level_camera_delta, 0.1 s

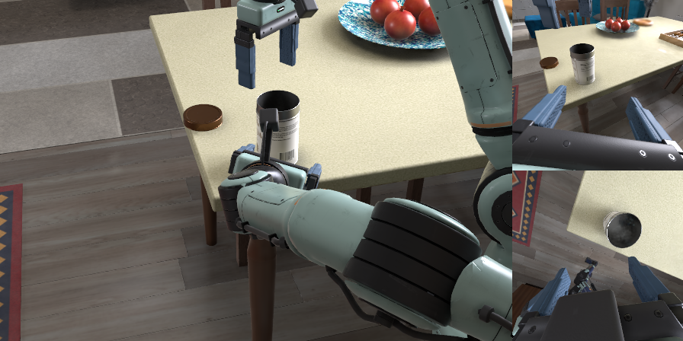R 17 521 1020, 0 100 0, 65 0 76, 94. L 36 600 860, 21 38 90, 95 16 -28, 94. Camera 1497, 0 58 81, 100 0 0

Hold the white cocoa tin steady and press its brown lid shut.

R509517541500515500500 L500524561516486487500
